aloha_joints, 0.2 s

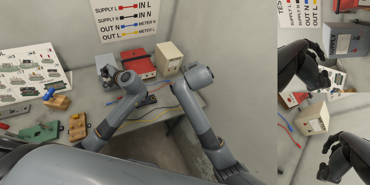R joints 15 17 -30 119 -19 -86 3, 567 -177 202, 30 -51 -81, 93 34 12, 12, tips 17 26 108, 26 66 109, 6 44 75, -13 40 67. L joints 5 7 -29 114 -61 -102 12, 464 268 197, -12 77 -63, -94 -29 -17, 12, tips 17 -26 108, 26 -66 109, 6 -44 75, -13 -40 67. Torso joints 741. Base. Head 12 55. Camera 121 15 635, 56 12 -82, 21 -98 0
[0.079, 0.119, -0.503, 1.990, -1.058, -1.774, 0.217, 0.13, 0.017, -0.026, 0.108, 0.026, -0.066, 0.109, 0.006, -0.044, 0.075, -0.013, -0.040, 0.067, 0.255, 0.299, -0.519, 2.077, -0.336, -1.493, 0.058, 0.13, 0.017, 0.026, 0.108, 0.026, 0.066, 0.109, 0.006, 0.044, 0.075, -0.013, 0.040, 0.067, 0.741, 0.000, 0.000, 0.000, 0.207, 0.956]

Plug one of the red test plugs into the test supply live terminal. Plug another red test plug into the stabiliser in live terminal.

[0.047, 0.111, -0.529, 1.904, -1.066, -1.729, 0.320, 0.13, 0.017, -0.026, 0.108, 0.025, -0.066, 0.109, 0.006, -0.044, 0.074, -0.013, -0.040, 0.066, 0.276, 0.295, -0.516, 1.955, -0.333, -1.394, 0.093, 0.13, 0.017, 0.026, 0.108, 0.025, 0.066, 0.109, 0.006, 0.044, 0.074, -0.013, 0.040, 0.066, 0.741, 0.000, 0.000, 0.000, 0.206, 0.955]
